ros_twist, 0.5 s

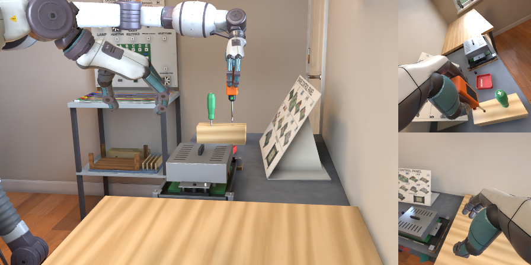R 617 -293 270, -1 51 -86, 100 1 0, 79, tips 21 9 153, 34 107 154, 9 108 155. L 750 509 204, -3 -3 -100, -20 98 -2, 35, tips 14 -29 152, 35 -82 155, 11 -86 155. Base. Camera 910 -1203 448, -16 95 -25, 99 16 -2

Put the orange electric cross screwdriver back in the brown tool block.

right_twist: {linear: {x: 0.000, y: 0.000, z: 0.000}, angular: {x: 0.00, y: 0.00, z: 0.00}}
right_gripper: {position: 0.078}
right_thumb: {thumb_x: 0.000, thumb_y: 0.000, thumb_z: 0.000}
right_index: {index_x: 0.000, index_y: 0.000, index_z: 0.000}
right_middle: {middle_x: 0.000, middle_y: 0.000, middle_z: 0.000}
left_twist: {linear: {x: 0.000, y: 0.002, z: -0.091}, angular: {x: 0.01, y: 0.01, z: -0.03}}
left_gripper: {position: 0.020}
left_thumb: {thumb_x: 0.000, thumb_y: 0.000, thumb_z: 0.000}
left_index: {index_x: 0.000, index_y: 0.000, index_z: 0.000}
left_middle: {middle_x: 0.000, middle_y: 0.000, middle_z: 0.000}
cmd_vel: {linear: {x: 0.000, y: 0.000}, angular: {z: 0.000}}
